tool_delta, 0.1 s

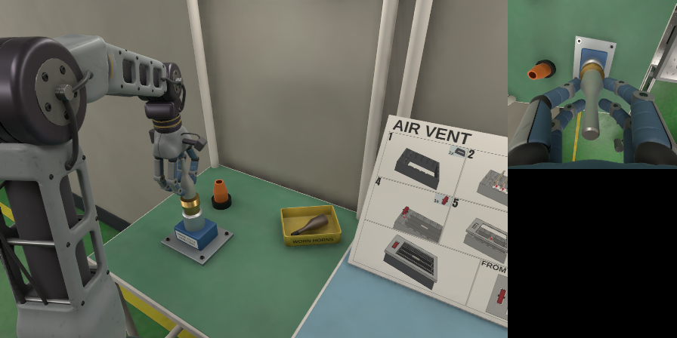R -205 502 710, 0 100 0, -41 1 -91, 29, tips 18 -22 148, 18 22 147, -18 17 147, -18 -18 146. Camera 684, -3 55 83, 100 6 0

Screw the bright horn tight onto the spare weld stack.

R502493500500500548484t500514493i500480491m500484491r500515492
